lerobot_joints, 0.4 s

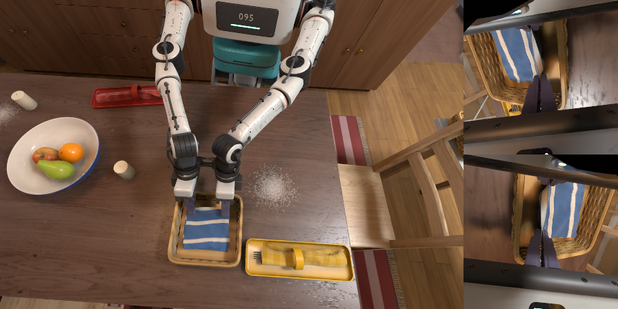R joints 88 -4 -90 25 78 -64 -67, 744 -60 40, 44 6 -90, 89 12 44, 3. L joints 91 -8 -105 25 86 -65 -45, 728 48 40, 43 6 -90, -89 -12 -44, 3. Torso joints 231. Base. Camera 854 82 754, -42 -7 -90, -19 98 2
{"right_j1.pos": 87.6, "right_j2.pos": -3.6, "right_j3.pos": -89.6, "right_j4.pos": 24.9, "right_j5.pos": 78.5, "right_j6.pos": -63.7, "right_j7.pos": -66.5, "right_grip.pos": 2, "left_j1.pos": 91.2, "left_j2.pos": -8.2, "left_j3.pos": -105.2, "left_j4.pos": 25.4, "left_j5.pos": 86.2, "left_j6.pos": -65.5, "left_j7.pos": -44.7, "left_grip.pos": 3, "t1.pos": 230.8, "forward.pos": 0.0, "left.pos": 0.0, "turn_left.pos": 0.0}

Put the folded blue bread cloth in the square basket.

{"right_j1.pos": 87.5, "right_j2.pos": -4.9, "right_j3.pos": -89.2, "right_j4.pos": 22.3, "right_j5.pos": 78.9, "right_j6.pos": -64.4, "right_j7.pos": -68.1, "right_grip.pos": 4, "left_j1.pos": 90.6, "left_j2.pos": -9.2, "left_j3.pos": -104.5, "left_j4.pos": 22.8, "left_j5.pos": 86.8, "left_j6.pos": -66.1, "left_j7.pos": -46.6, "left_grip.pos": 4, "t1.pos": 230.7, "forward.pos": -0.1, "left.pos": 0.0, "turn_left.pos": 0.0}
